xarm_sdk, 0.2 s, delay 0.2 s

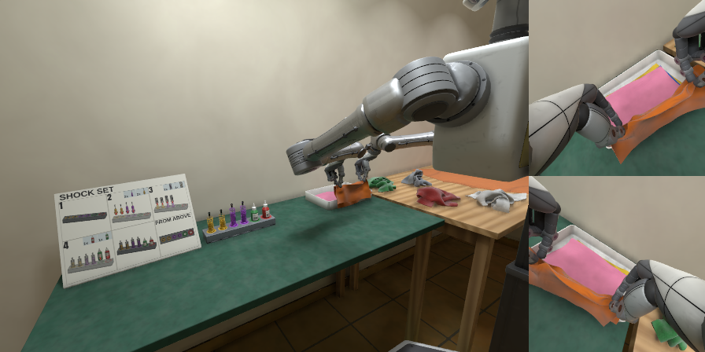R 624 -204 118, -22 9 -97, 97 1 -22, 0, tips 18 45 132, 18 60 134, 7 49 68, -11 47 60. L 624 -33 119, -22 -9 -97, -98 0 22, 0, tips 17 -42 133, 18 -58 134, 7 -49 67, -11 -47 60. Base. Camera -243 777 482, 88 -41 -25, -44 -90 -6
right.set_servo_cartesian([624.4, -204.3, 118.4, -167.0, -5.1, 89.2])
right.set_gripper_position(0)
right.move_thumb(17.9, 45.3, 132.0)
right.move_index(18.0, 60.4, 133.6)
right.move_middle(7.0, 48.6, 67.5)
right.move_ring(-10.7, 46.9, 60.2)
left.set_servo_cartesian([623.9, -33.4, 119.3, 167.2, -4.8, -88.9])
left.set_gripper_position(0)
left.move_thumb(17.3, -42.4, 132.8)
left.move_index(17.8, -58.5, 133.9)
left.move_middle(7.5, -48.9, 67.3)
left.move_ring(-10.7, -46.8, 60.3)
base.move(0.0, 0.0, 0.0)

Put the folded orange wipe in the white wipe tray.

right.set_servo_cartesian([667.5, -205.2, 95.8, -166.9, -5.1, 89.2])
right.move_thumb(19.9, 66.2, 122.9)
right.move_index(21.7, 39.8, 123.7)
right.move_middle(6.9, 47.9, 68.2)
right.move_ring(-10.7, 47.0, 60.3)
left.set_servo_cartesian([667.0, -34.1, 97.3, 167.2, -4.7, -88.9])
left.move_thumb(19.4, -65.8, 122.6)
left.move_index(22.5, -36.0, 123.0)
left.move_middle(7.4, -48.1, 67.9)
base.move(0.0, 0.1, 0.0)
